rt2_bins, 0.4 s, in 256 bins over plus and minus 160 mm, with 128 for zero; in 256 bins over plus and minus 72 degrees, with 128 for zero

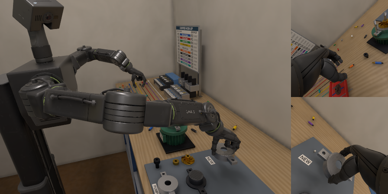R 654 -292 128, 0 0 -100, 100 0 0, 69, tips 13 -1 105, 20 80 106, 5 80 105, -8 35 48, -18 34 43. L 453 272 240, 0 0 -100, -100 0 0, 32, tips 12 -17 104, 20 -61 105, 5 -62 105, -8 -34 56, -18 -33 50. Base. Camera 285 -818 604, 17 91 -37, 97 -22 -9

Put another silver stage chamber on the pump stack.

0 127 132 136 128 128 128 85 128 128 128 128 128 128 128 128 128 128 129 127 128 129 127 128 128 128 128 128 128 155 128 128 128 128 128 128 128 128 128 128 128 128 128 128 128 128 128 128
